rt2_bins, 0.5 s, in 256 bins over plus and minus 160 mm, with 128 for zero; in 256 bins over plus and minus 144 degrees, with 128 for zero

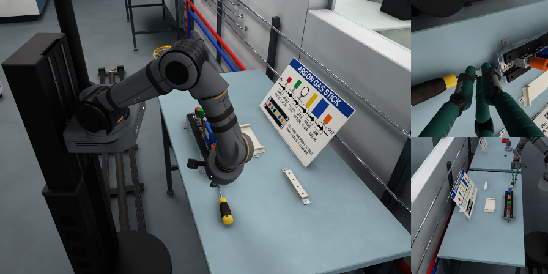R 405 -105 84, -14 52 -84, -66 58 47, 13. Base. Camera 384 -911 846, -1 81 -59, 100 1 0

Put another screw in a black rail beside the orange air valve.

0 155 188 135 152 151 122 234 128 128 128
